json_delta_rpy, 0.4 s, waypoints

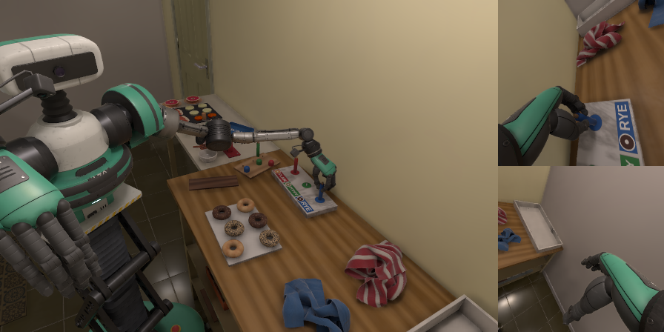R 446 -263 538, 0 0 -100, 100 0 0, 96, tips 15 -12 123, 21 106 124, 4 106 125, -13 107 122, -28 104 102. L 510 625 90, -1 2 -100, -99 13 1, 7, tips 16 -36 124, 23 -57 124, 5 -59 124, -10 -43 56, -22 -42 51. Base. Camera 785 -367 841, -44 71 -55, 85 53 0

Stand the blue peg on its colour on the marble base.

{"right": {"position": {"x": 1.5, "y": 0.5, "z": -0.4}, "rotation": {"roll": 0.0, "pitch": 0.1, "yaw": 0.0}}, "left": {"position": {"x": 2.9, "y": 0.5, "z": 0.3}, "rotation": {"roll": 0.0, "pitch": -0.3, "yaw": 17.7}, "grip": 0.11, "thumb": {"thumb_x": -0.2, "thumb_y": 2.7, "thumb_z": 0.4}, "index": {"index_x": 0.2, "index_y": -2.5, "index_z": 0.3}, "middle": {"middle_x": 0.0, "middle_y": -2.5, "middle_z": 0.5}, "ring": {"ring_x": -0.1, "ring_y": -0.2, "ring_z": -0.3}, "little": {"little_x": 0.3, "little_y": 0.0, "little_z": 0.0}}}
